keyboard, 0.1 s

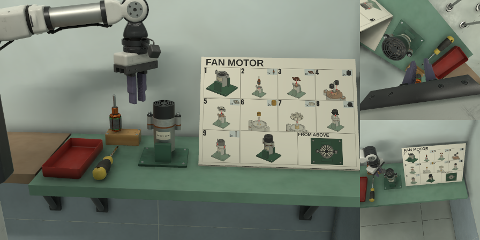R -110 293 976, 0 100 -1, -64 -1 -76, 20. Camera 472, 0 34 94, 100 0 0

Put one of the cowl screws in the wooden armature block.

> d21 r3 w2 q7
